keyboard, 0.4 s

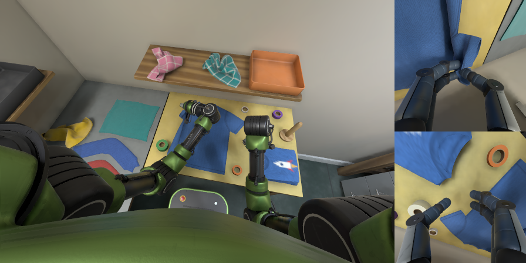R 272 680 291, 0 100 0, -89 0 -46, 35, tips 0 -26 145, 12 26 146, -12 26 146. L -60 716 514, -28 81 52, -86 -45 25, 0, tips 0 6 141, 12 -8 144, -12 -8 144. Base. Camera 801, 0 89 46, 100 0 0

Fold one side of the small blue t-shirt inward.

L> d28 f2 s6 k1 e1 j1
